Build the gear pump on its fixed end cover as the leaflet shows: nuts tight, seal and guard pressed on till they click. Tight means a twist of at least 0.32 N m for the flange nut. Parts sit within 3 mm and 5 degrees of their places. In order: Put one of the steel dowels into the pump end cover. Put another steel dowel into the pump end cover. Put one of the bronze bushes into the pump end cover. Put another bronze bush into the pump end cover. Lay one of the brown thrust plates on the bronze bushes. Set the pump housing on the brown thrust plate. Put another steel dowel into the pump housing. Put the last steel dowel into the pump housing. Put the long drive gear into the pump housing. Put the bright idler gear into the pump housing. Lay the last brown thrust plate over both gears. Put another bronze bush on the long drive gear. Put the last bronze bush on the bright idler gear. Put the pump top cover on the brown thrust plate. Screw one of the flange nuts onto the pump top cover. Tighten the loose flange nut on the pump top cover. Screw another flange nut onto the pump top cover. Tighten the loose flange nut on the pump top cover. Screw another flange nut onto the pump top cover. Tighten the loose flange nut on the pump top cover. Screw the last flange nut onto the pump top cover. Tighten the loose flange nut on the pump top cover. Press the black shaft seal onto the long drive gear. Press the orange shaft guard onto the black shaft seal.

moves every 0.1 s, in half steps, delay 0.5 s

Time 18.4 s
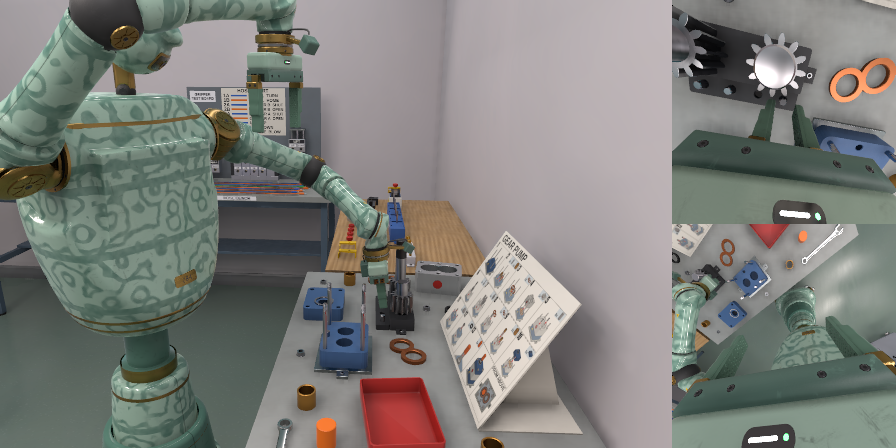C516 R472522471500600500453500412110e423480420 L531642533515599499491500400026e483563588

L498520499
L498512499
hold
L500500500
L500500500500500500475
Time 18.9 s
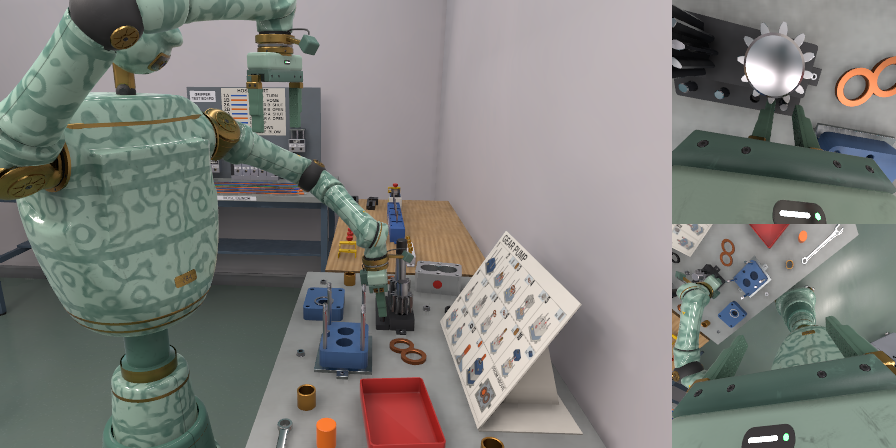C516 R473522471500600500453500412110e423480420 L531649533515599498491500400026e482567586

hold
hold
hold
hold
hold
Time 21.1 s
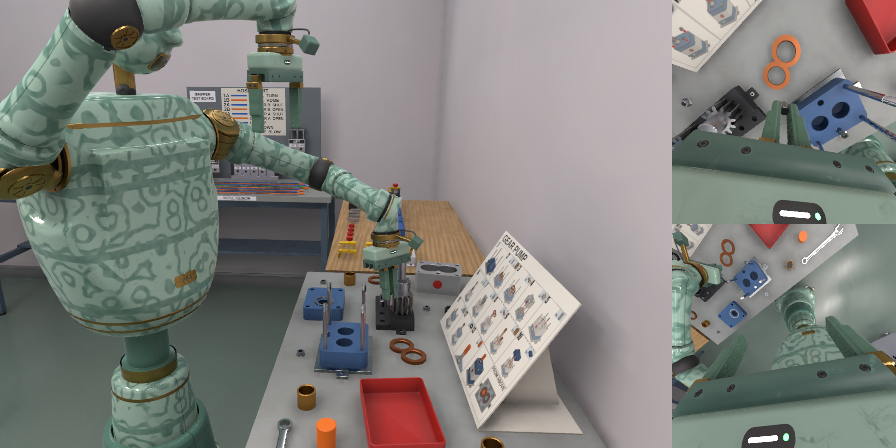C516 R473522470500600500453500412110e423480420 L530626506507599486411499455011e490564575

L493532497
L498514499
hold
L499498502500500500500
hold
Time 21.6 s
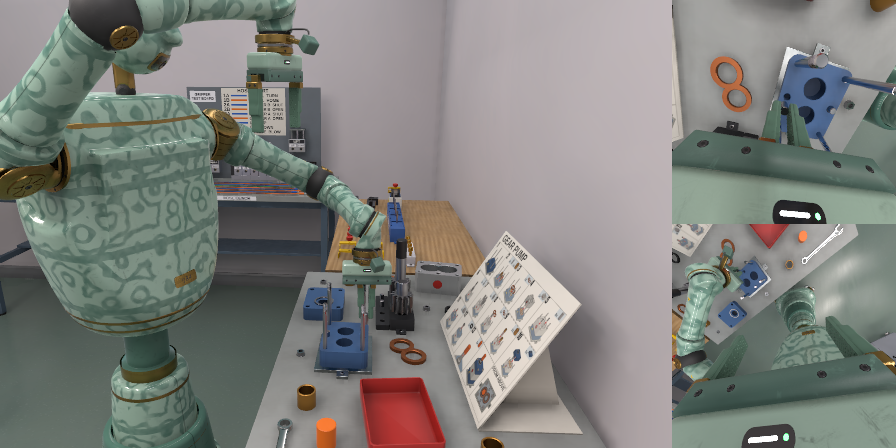C516 R472522470500600500453500412110e423480420 L516636498499599484400499506011e488571571

L498500499
hold
hold
hold
L500502500
L501508498
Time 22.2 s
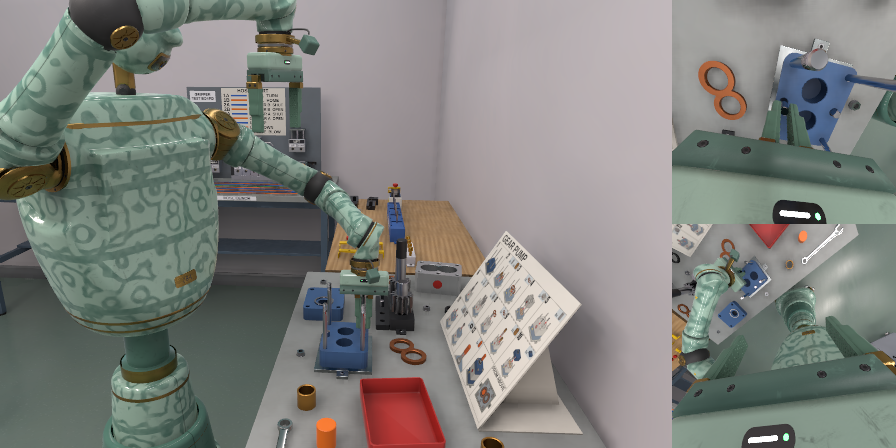C516 R473522471500600500453500412110e423480420 L516639498498599484400500507011e488572571

L499512497
L498514499
L498516499
L498516499
L500512500
L500508500
L498504499
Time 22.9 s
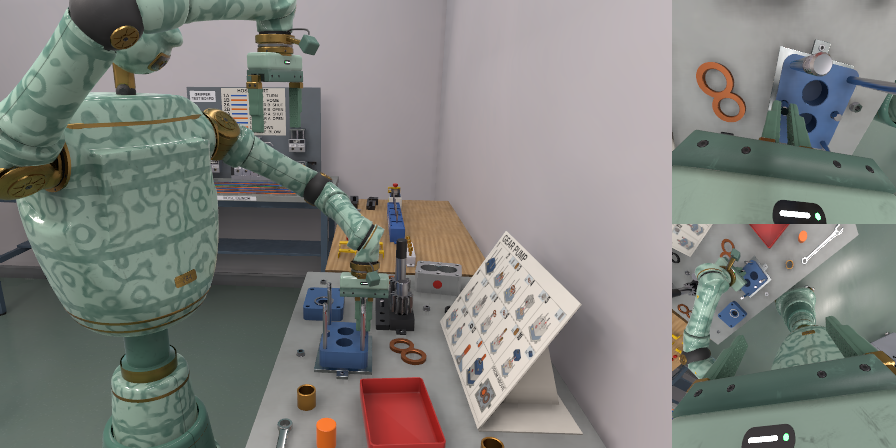C516 R473522470500600501453500412110e423480420 L516641497498599484400500507011e487573570

hold
hold
hold
hold
L498502499500500500510
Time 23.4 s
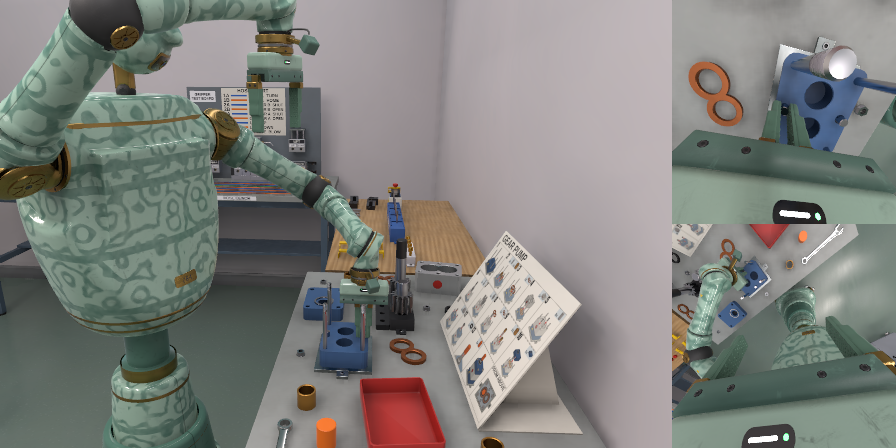C516 R472522471500600500453500412110e423480420 L516645497499599484400500507011e487574569

L498502499500500500509
hold
hold
L500490500
L500472500
L502444501
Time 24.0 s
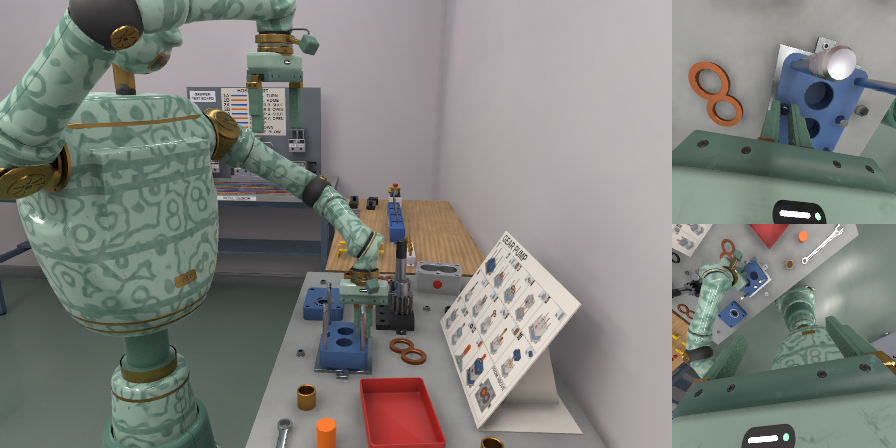C516 R472522471500600500453500412110e423480420 L516645497499599484400500507020e487574569

L499414502502500501500
L498396504504500500500
L496390505506500501500
L495390507509500499500
L495390507511500500500
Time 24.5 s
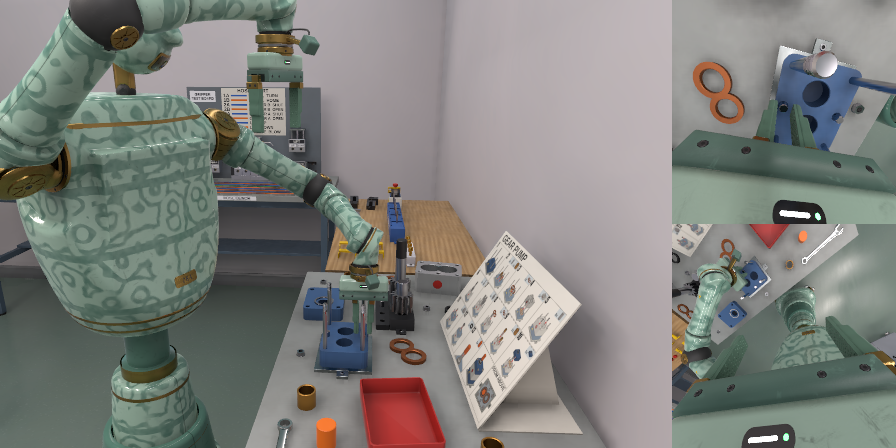C516 R473522470500600501452500412110e423480420 L516638497499599484400500507020e488572571

L494390508513500501500
L493390510515500500500
L494406508513500501500
L496432505508500501500
L497458503506500501500
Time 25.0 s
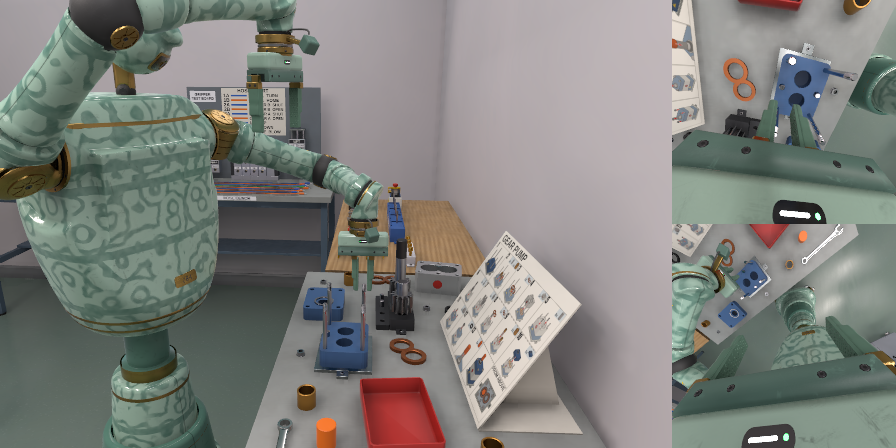C516 R473522471500600500453500412110e423480420 L515609499500600490400500507020e494557573

hold
L499496502
hold
hold
hold
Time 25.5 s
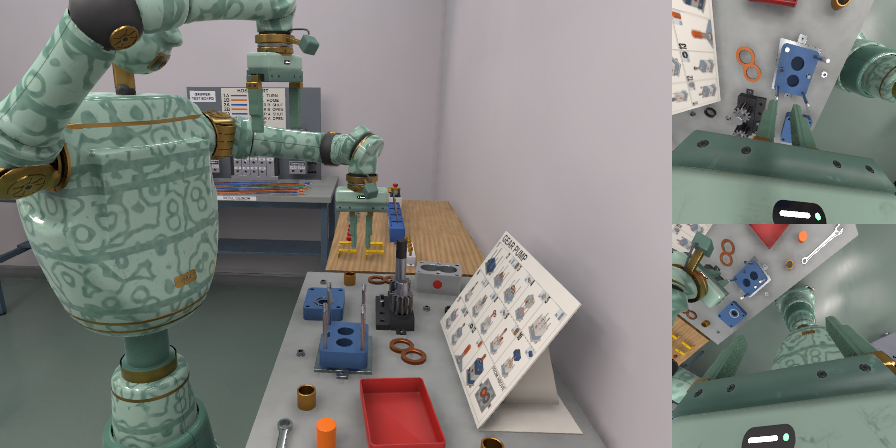C516 R472522470500600500453500412110e423480420 L513588500500600499400500507020e498544570

hold
B502503501
B507508503
B512514505
B515519508
B519523510
B522526511
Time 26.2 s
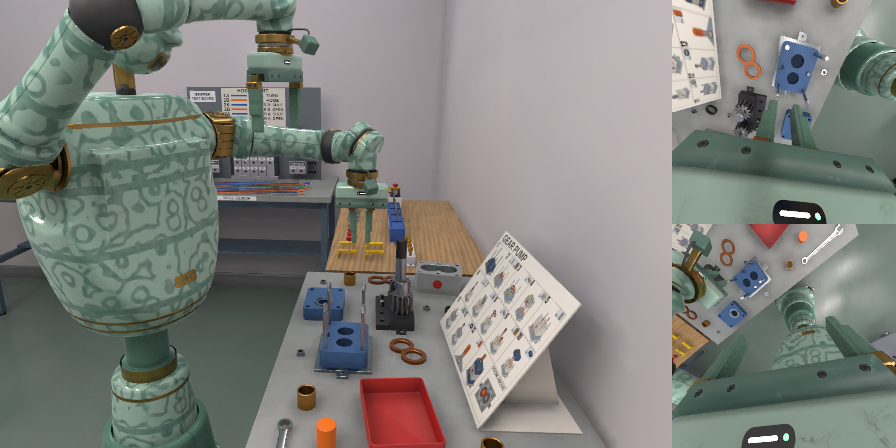C516 R473522471500600501453500412110e423480420 L513587501500600500400500507020e499543570

B524529511
B525531512
B526531512
B525530512
B523529511
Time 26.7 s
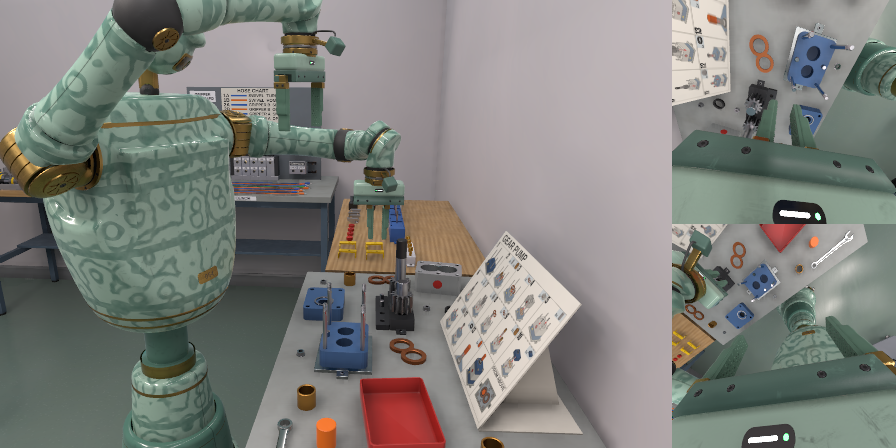C516 R487522479500600501455500410110e439480427 L527588510500600500400500504020e510543579

L496498498 B521526510
B518521509
B513516507
B509511504
B505506502
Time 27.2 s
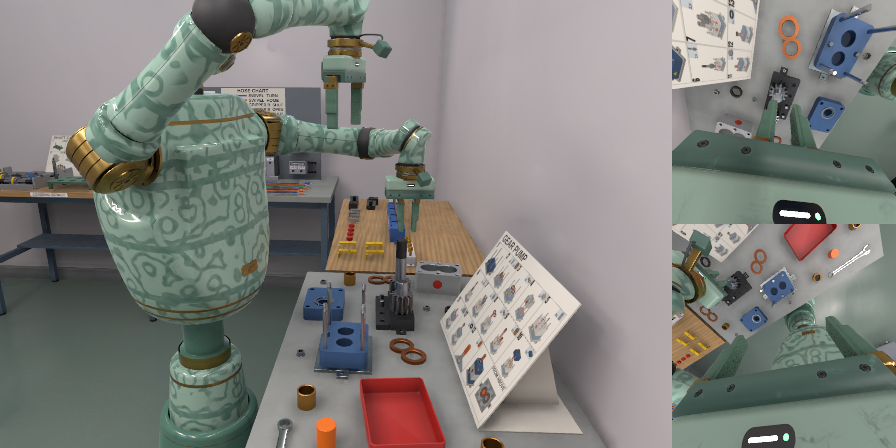C516 R508523492499600500459500409110e462480438 L546588525499600500400499499020e525543593

hold
hold
hold
hold
hold
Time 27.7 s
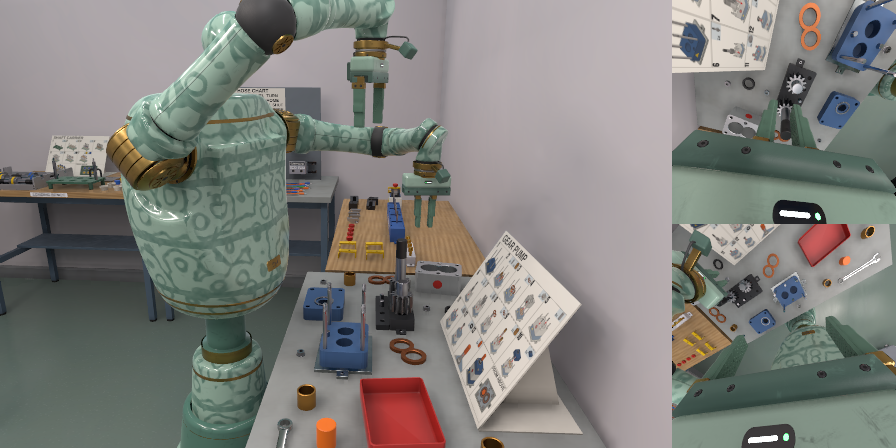C516 R517522499499600500461500408110e472480443 L555588533499600500400499497020e533543600

hold
hold
R498500499 L498500499
R500508500e500508500 L500508500e503482503
R500518500e503518499 L500516500e504474506
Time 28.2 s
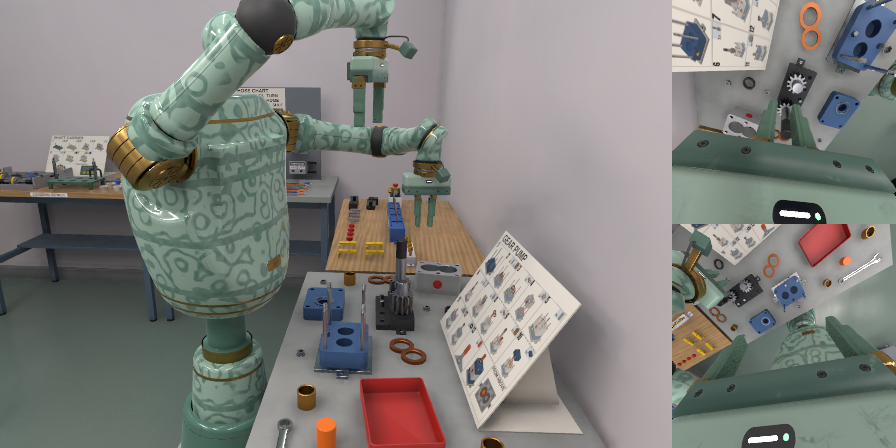C516 R517522499500600500462500408110e472480443 L555588533500600500400500497020e533543600

R500516500e501516498 L499516502e502478505
Re500506500 Le501482503
R497498501
hold
L500498500
hold
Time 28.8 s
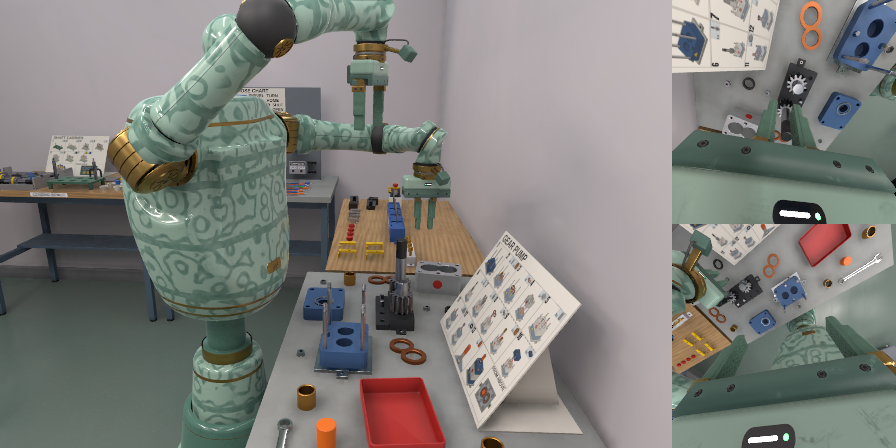C516 R517525498499600500462500408110e473483443 L554590532500600500400500497020e533539601

R498504495
R496516483500504500500
R495532467502508501460
R493550445501510503460
R491564429501512503460
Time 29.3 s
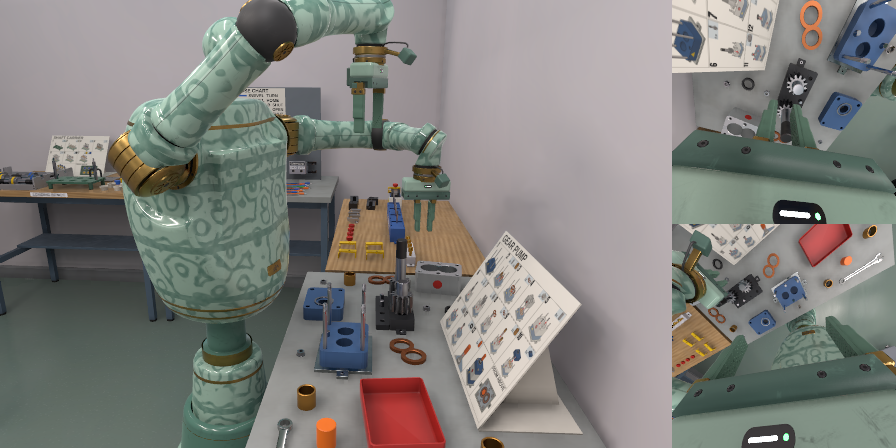C516 R517525499500600500462500408110e473483443 L554591533499600500400499497020e533538601

R491572424501514503480
R489574424501516503500
R489574424501516503500
R489572424501516503500
R492572423501516503500
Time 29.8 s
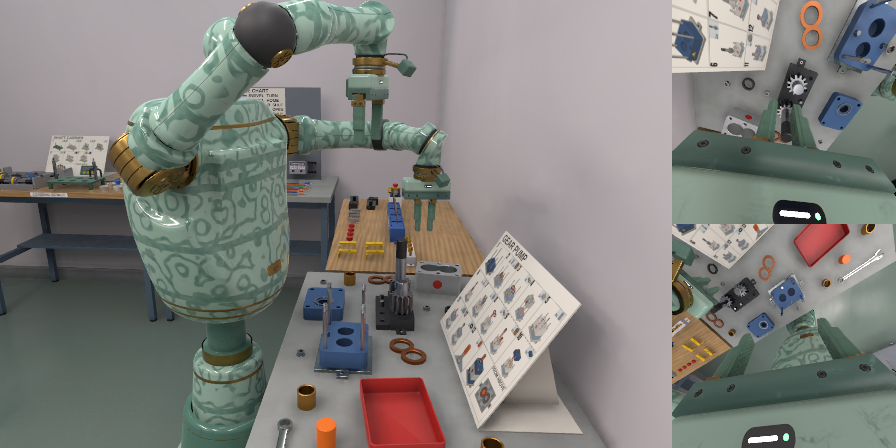C516 R516534489499600501456500410065e473488430 L555591533499600500400499497020e533538601

R492574423501514503500
R491574424499514502500
R489574424500516500500
R489572424502516501500
R491572424501516503500
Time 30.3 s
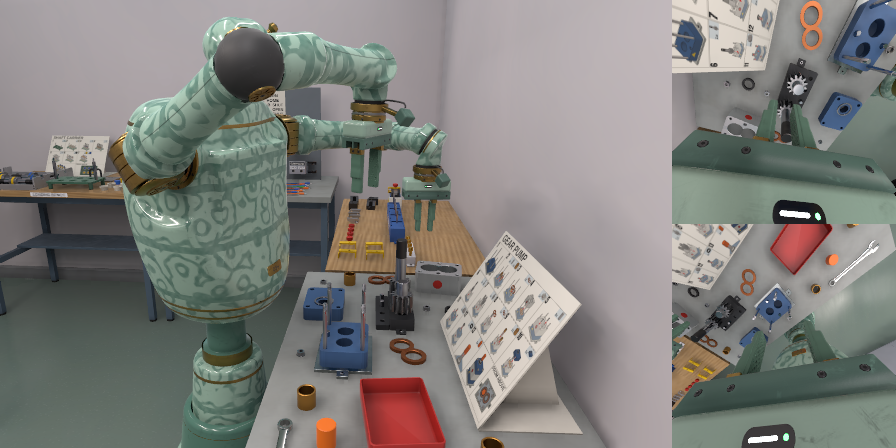C516 R513555468497600503443500418054e468500410 L555591532499600500400499497020e533538601

R492574423501514503500
R492574423502514501500
R491574424502516501500
R491574424499516502500
R491574424499516502500
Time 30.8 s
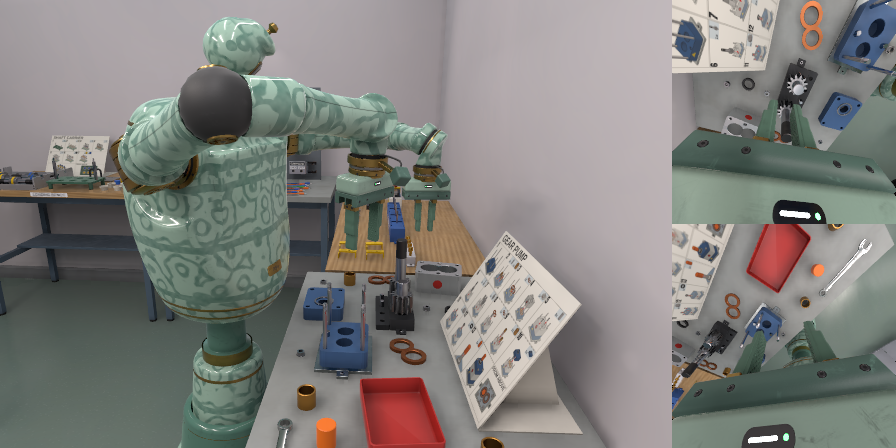C516 R511576447496600505431501427054e460513395 L554590532499600500400499497020e533538601

R493572425502516501500
R491572424502516501500
R492574423502514501500
R493574425500514500500
R493574430500514500500
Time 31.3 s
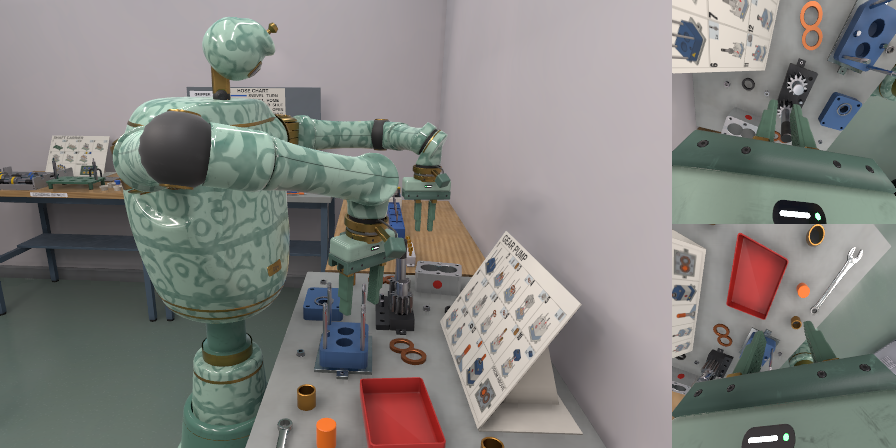C516 R509597425494600507421500438054e451525387 L554590532499600500400499497020e533538601

R494574439500512500500
R495574450501510498500
R498570464501508498500
R499562478500506500500
R500546489
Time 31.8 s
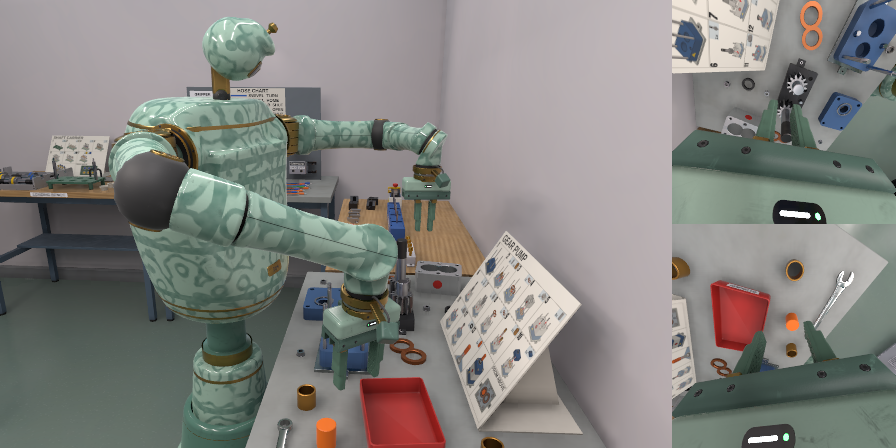C516 R507618404494599510413500450054e445536384 L554590532499600500400499497020e533538601

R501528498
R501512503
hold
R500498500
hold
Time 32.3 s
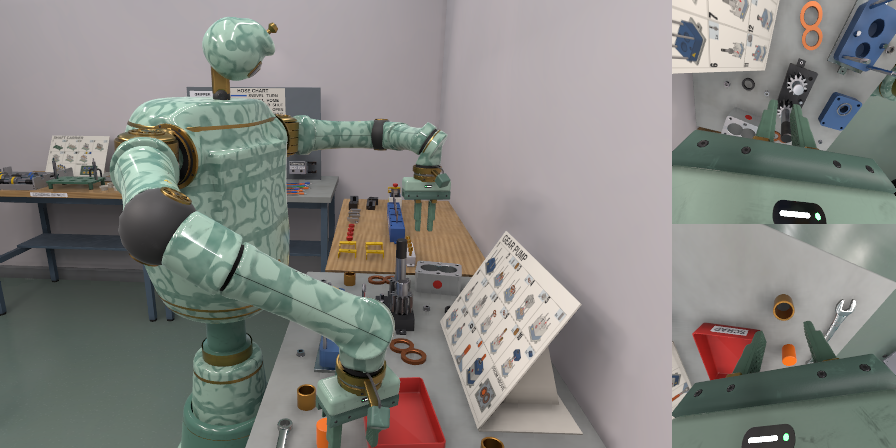C516 R505637393494599511410499457054e447546385 L554591532499600500400499497020e533538601

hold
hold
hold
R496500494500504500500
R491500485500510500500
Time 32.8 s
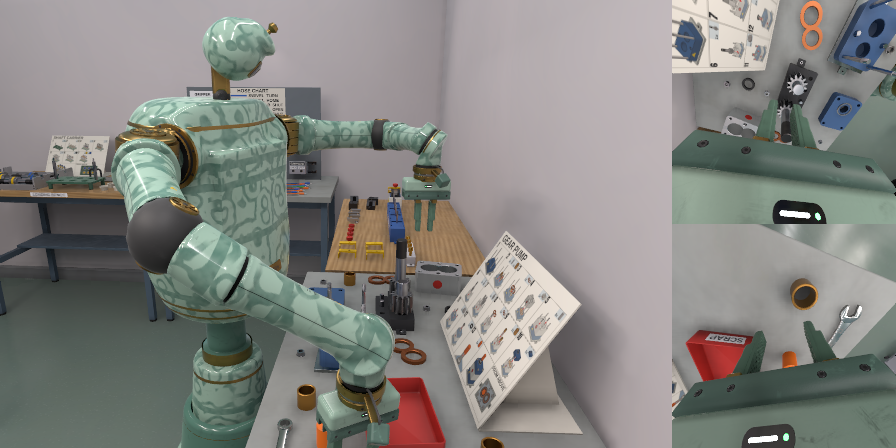C516 R505640393494599511410500457054e447547385 L555591532499600500400499497020e533538601

R485498474500516500500
R481498468501522498500
R478500465501524498500
R478500465500524500500
R483498473500518500500
R490498483500512500500
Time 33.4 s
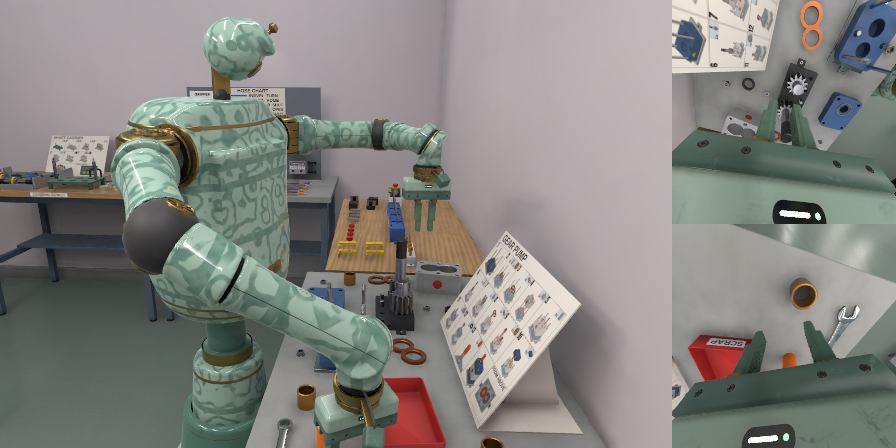C516 R504640390495599511407500464054e445547385 L555591532499600500400499497020e533538601

R495500491
hold
hold
hold
hold
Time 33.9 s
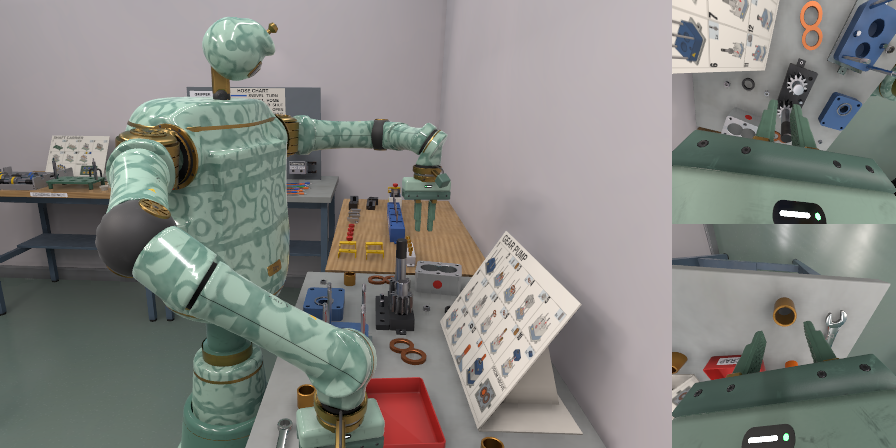C516 R499640382498599512402500482054e439547382 L554591532499600500400499497020e533538601

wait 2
R500506500
R500516500
R499526502
R499532502
R498532499
R498528499
R499520502
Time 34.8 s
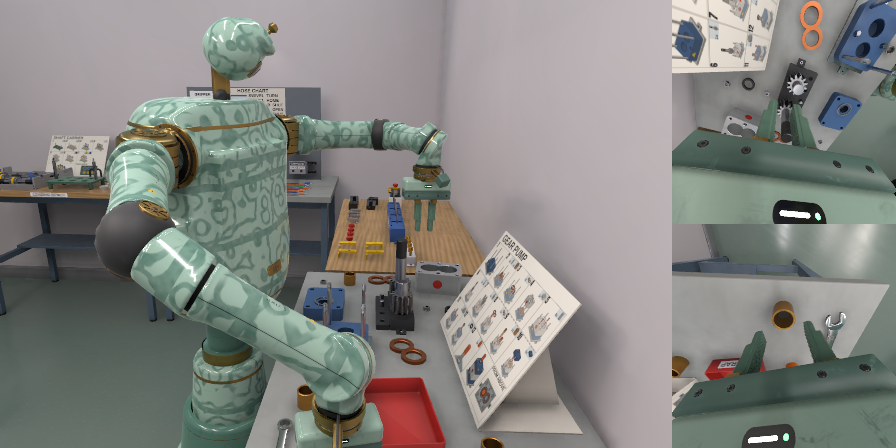C516 R499642381498599512402500482054e440548383 L554591532499600500400499497020e533538601

R499512502
R500504500
hold
hold
R500500500500500500460
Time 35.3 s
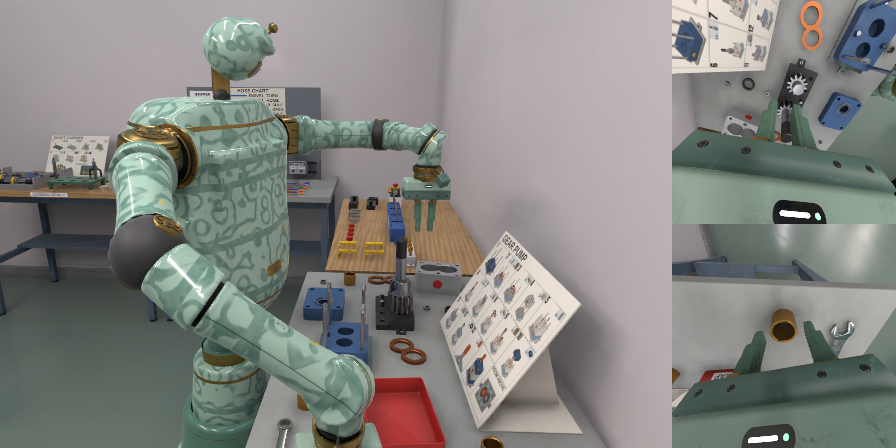C516 R499650382498599512402500482054e442553385 L554591532499600500400499497020e533538601

R500500500500500500460
R499500502500500500460
R499498502500500500490
R498498499500500500490
R498498499500500500490
hold
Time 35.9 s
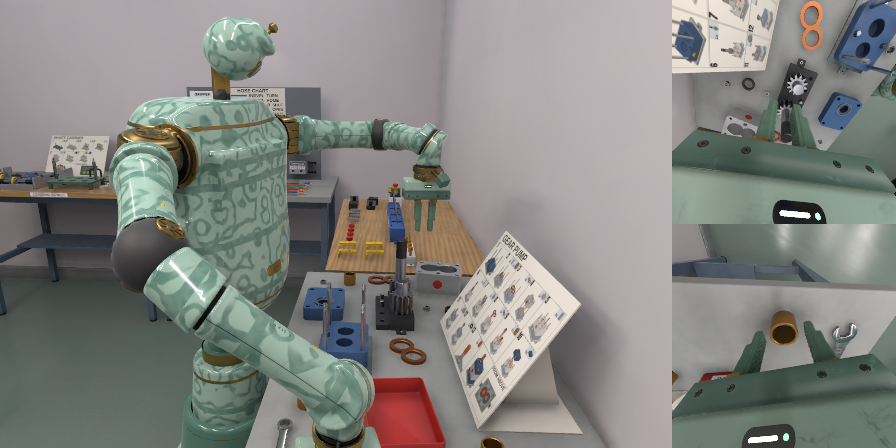C516 R499650381498599512402500482037e443553385 L554591532499600500400499497020e533538601

hold
hold
hold
hold
hold
hold
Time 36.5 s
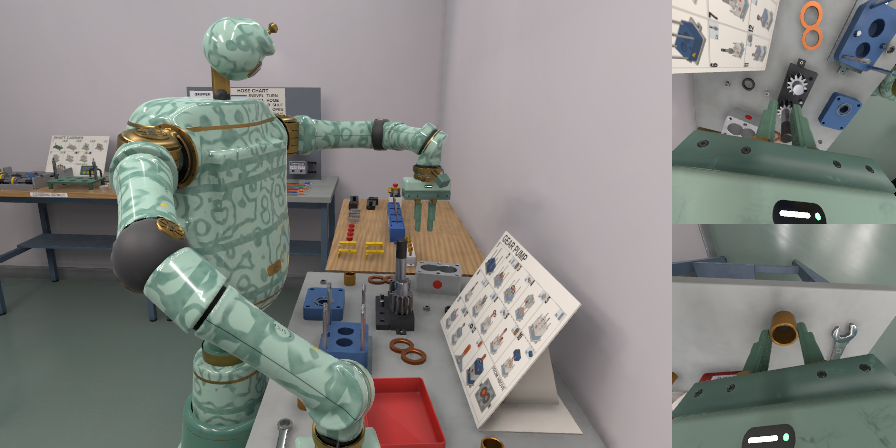C516 R499650382498599512402500482037e443553385 L555591532499600500400499497020e533538601

hold
R500478504
R500458511500502500500
R502436525
R503424545500502500500e484452487
R504430567499504502500e491456492
R502444586501506503500e497470497
R504456597502504501500e506482501
R504464602502504501500e518484503
R504468602502506501500
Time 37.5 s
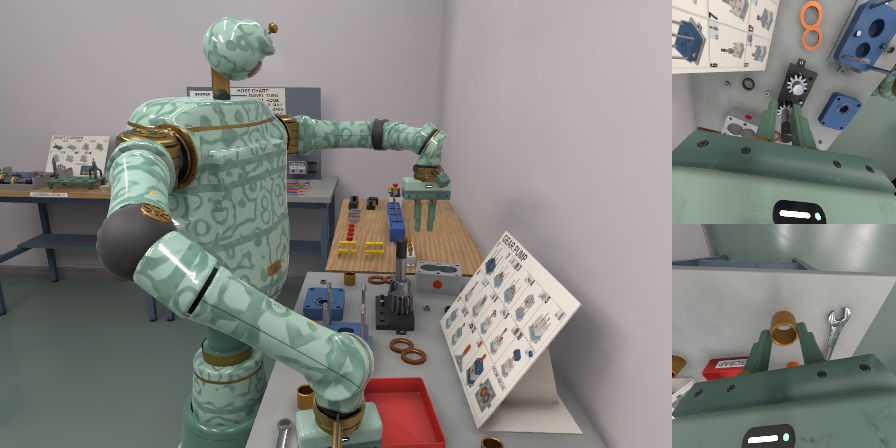C516 R499638387499599512401501483037e439545382 L554591532499600500400499497020e533538601

R504468602502506501500
R505466605500506500500
R504466602500506500500
R506466603503506499500
R504468602502506501500
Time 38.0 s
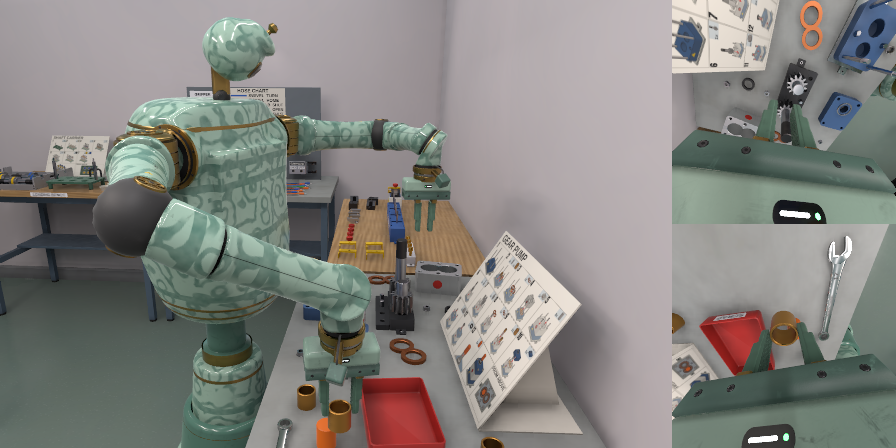C516 R501626413498599512401500489037e442540382 L554591532499600500400499497020e533538601

R505468600500506500500
R505468600500506500500
R504468602502504501500
R504466602502504501500
R504466602501506498500
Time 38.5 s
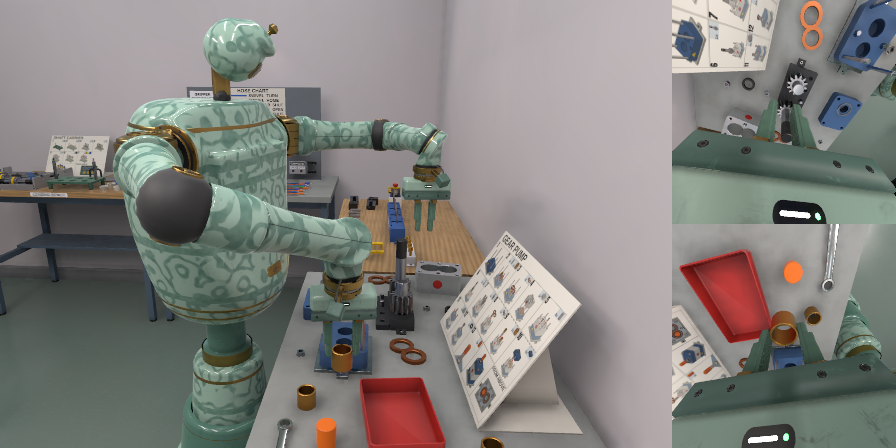C516 R503617441499599512400500495037e454538388 L554591532499600500400499497020e533538601

R505468600501506498500
R505470600502506501500
R505474600502506501500
R503490599501506498500
R504508593501504498500
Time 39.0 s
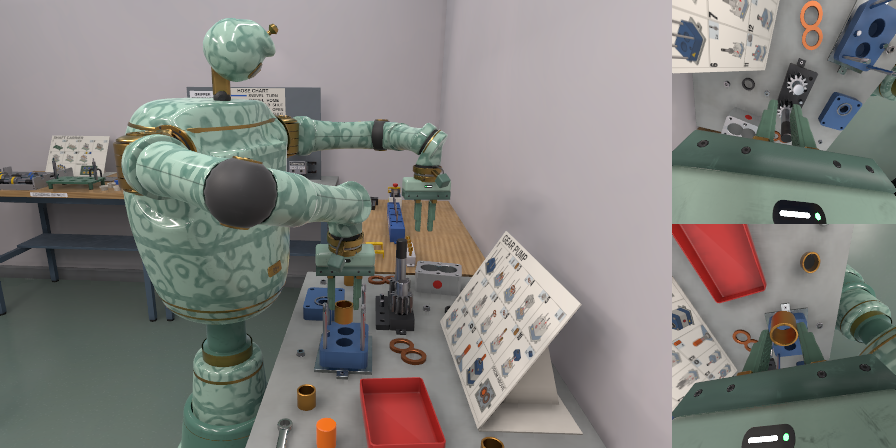C516 R504608469500599512400500500037e472536401 L555591532499600500400499497020e533538601

R503534575502504501500
R502558555
R501574533501502498500
R500580515
R500582504
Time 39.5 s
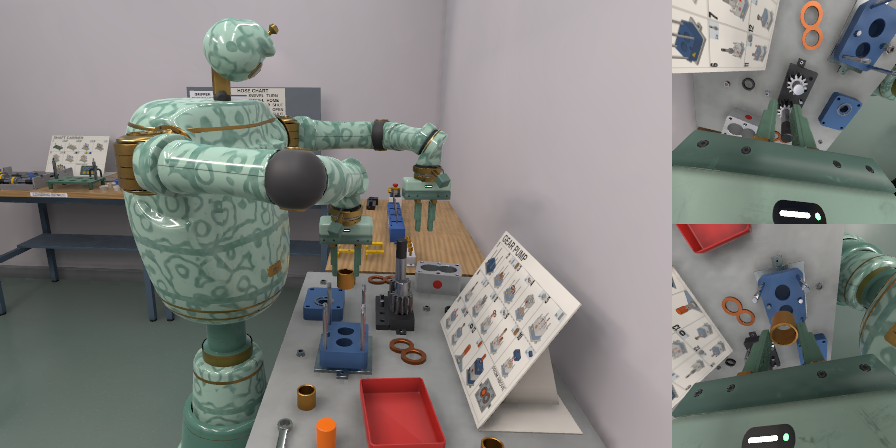C516 R506605496500599512400500506037e487537422 L555591533499600500400499497020e533538601

R501580498
R499564497
R497542497
R499520497
hold
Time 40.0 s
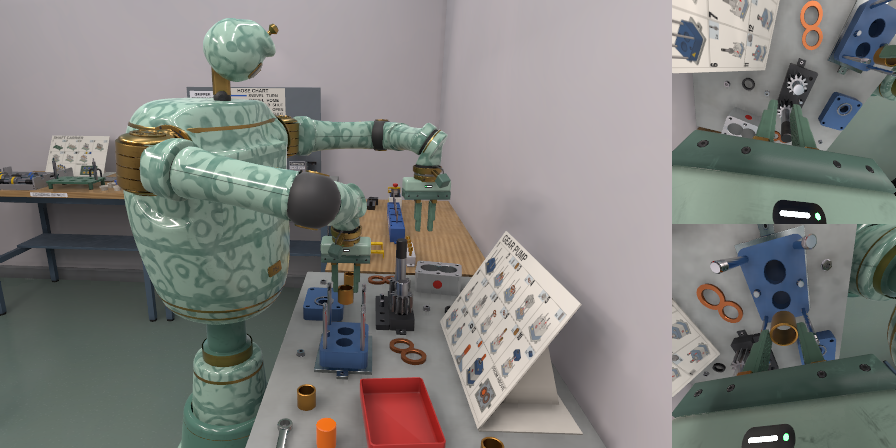C516 R506624505501599512400500507037e490550432 L555591532499600500400499497020e533538601

hold
hold
hold
hold
hold
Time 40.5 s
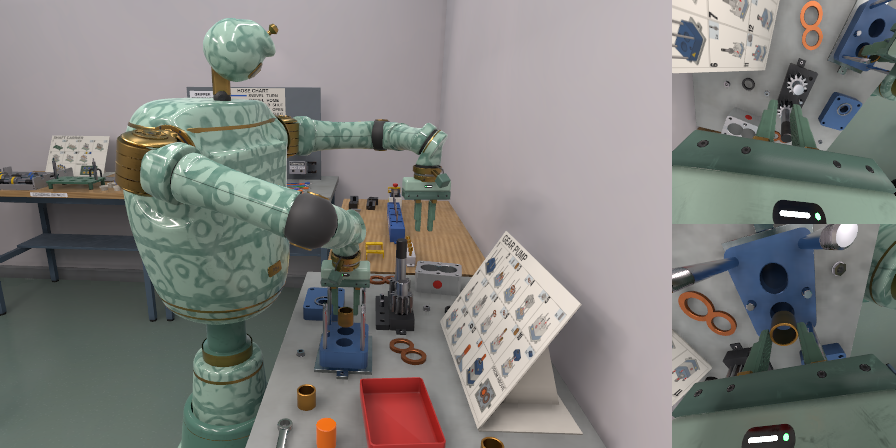C516 R506635505501599512400500507037e488556433 L555591532499600500400499497020e533538601

R499506497
R498512495
R498516495
R500518496
R500520496
R499520497
R498522499
R499522502
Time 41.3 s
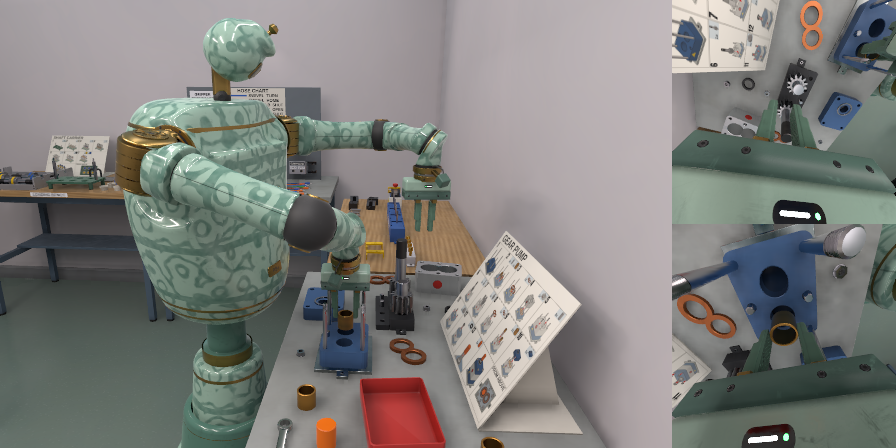C516 R506637504501599512400500507037e488557432 L555591532499600500400499497020e533538601

R499516502
R500510500
R498504499
hold
R500500500
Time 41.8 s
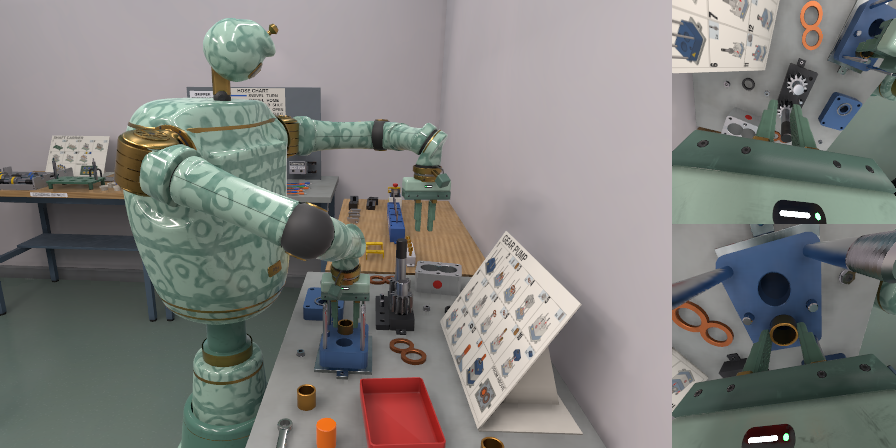C516 R506644503501599512400500507037e487561433 L555591532499600500400499497020e533538601

hold
hold
hold
R498498499500500500510
R498498499500500500506
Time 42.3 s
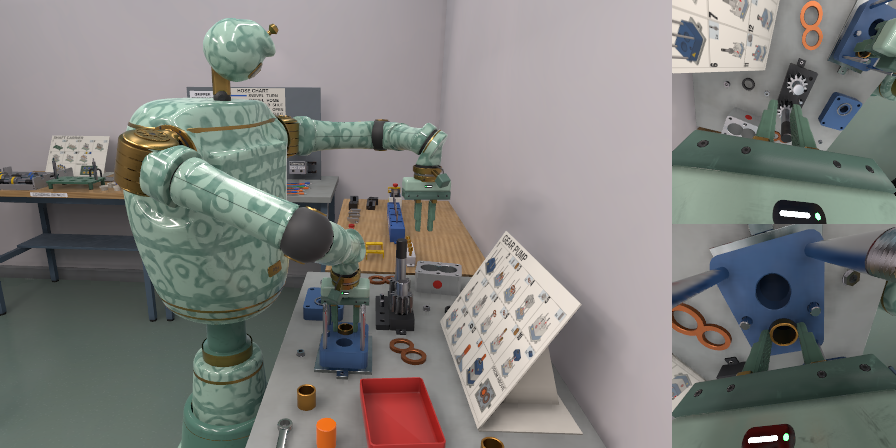C516 R506645503501599512400500507037e487562434 L555591532499600500400499497020e533538601

hold
hold
R500490500 L497492503500502500535
R500470500 L495478507500504500500
R498444499 L486472522498512499500
R499418497 L473476543496526500500
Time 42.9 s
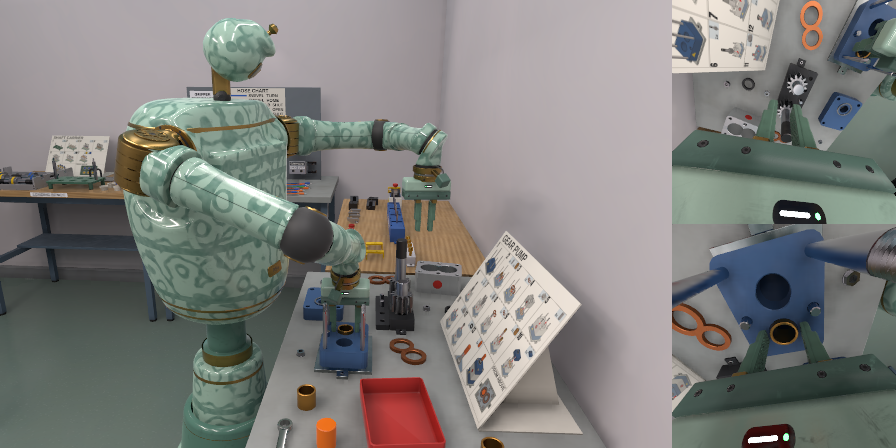C516 R506645503501599512400500507043e487562434 L554591532499600500400499497020e533538601

R503402488 L461494561493536501500
R508400475497500501500 L453520573492542503500
R516412457 L449538578492546503500
R526430435496500500500 L449546578492548503500
R532452416495500502500 L449548578491548505500
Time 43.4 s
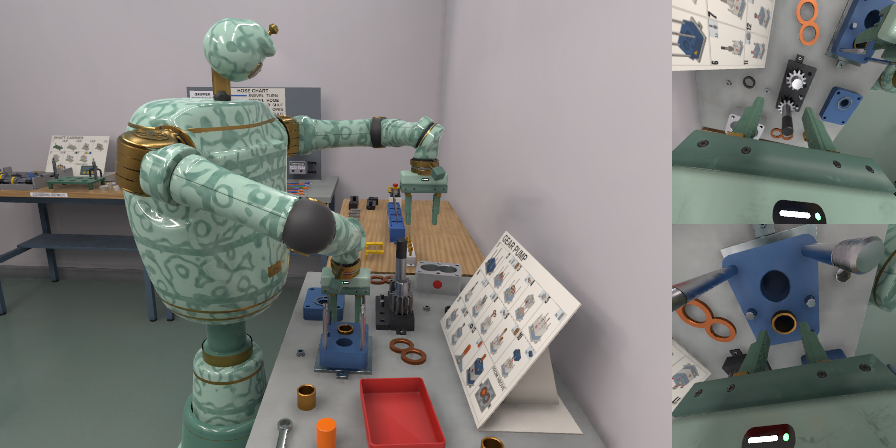C516 R506633503501599512400500507043e488555431 L551586537500600498400500508055e530536607

R537472405495500502500 L448548580493548506500
R540488397493500501500 L448548580493548506500
R541496396494500499500 L447548582493548506500
R540500397494500499500 L447548582495548507500
R540502397493500501500 L447548582497548507500
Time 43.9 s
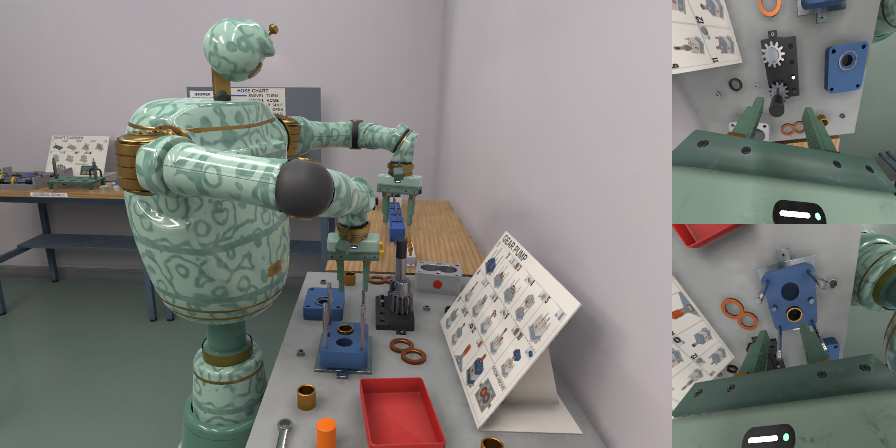C516 R512612489501600509400500507043e485538419 L538595558495599491413500549055e511540629

R538506401493500501500 L448550580497548507500
R538514407494500499500 L451554579497546507500
R532526420494500499500 L454562572497540507500
R523542440 L461570561497536507500
R516544463 L471576548498528504500
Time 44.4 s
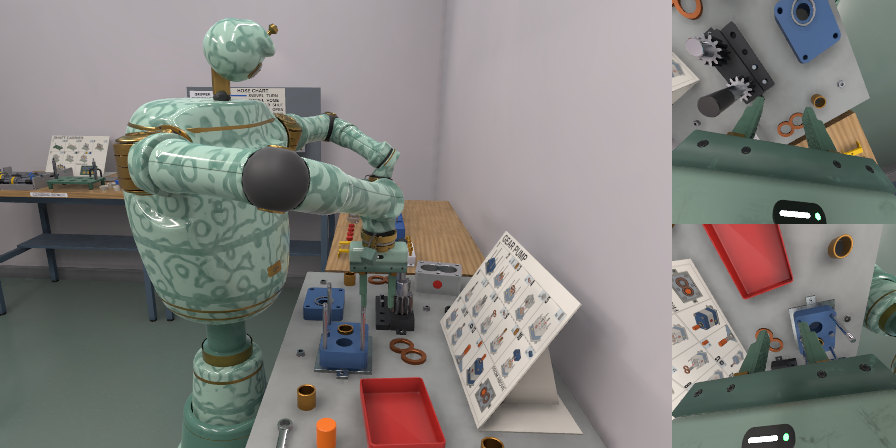C516 R523611461500600504400500507043e477534407 L524609581485598490443500582055e490534641

R508536482498500499500 L479580533501520503500
R502524494 L487570520501512503500
L493550512500506500500
L498530506
hold
